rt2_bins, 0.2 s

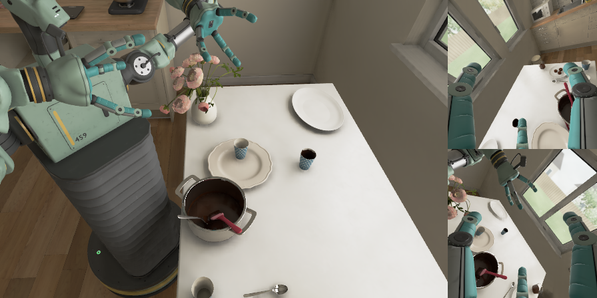R 326 57 619, 22 95 -22, 96 -18 21, 142, tips 0 -82 147, 71 41 147, -71 41 147. L 358 327 588, 94 -13 -31, -14 -99 1, 142, tips 0 82 147, 71 -41 147, -71 -41 147. Camera 784 -182 919, -45 51 -73, 75 67 0

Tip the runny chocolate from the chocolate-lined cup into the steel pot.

0 128 128 129 128 128 128 0 128 128 128 128 128 128 128 128 128 128 128 129 128 128 128 0 128 128 128 128 128 128 128 128 128
